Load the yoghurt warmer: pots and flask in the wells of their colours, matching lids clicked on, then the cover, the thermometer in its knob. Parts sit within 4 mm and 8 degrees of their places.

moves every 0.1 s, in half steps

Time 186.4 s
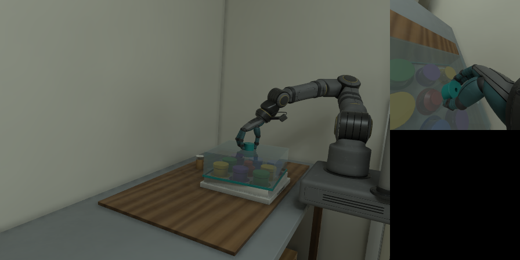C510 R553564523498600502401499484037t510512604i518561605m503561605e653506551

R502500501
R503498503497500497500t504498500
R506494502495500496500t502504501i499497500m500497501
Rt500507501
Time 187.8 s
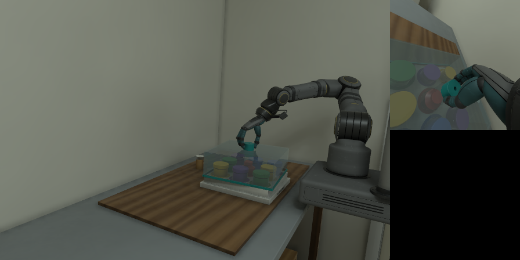C510 R554563523500600500401500484032t512518604i518563605m503562605e654507552

R503486500500516500500
R503488500
R503490500500510500500
R500490500
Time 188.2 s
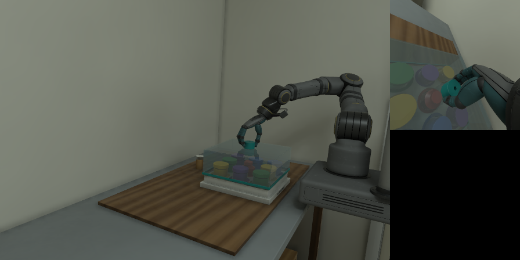C510 R554561523500600500400500490032t513518604i518563605m503562605e655505550

hold
hold
hold
hold
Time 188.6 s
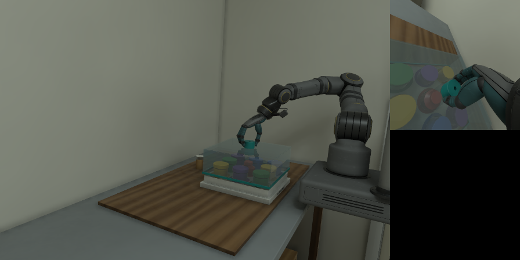C510 R554561523500600500400500491032t512518604i518563605m503562605e655504550

R502500501
R502506501t503526492
R502514501499500502500
R502520501
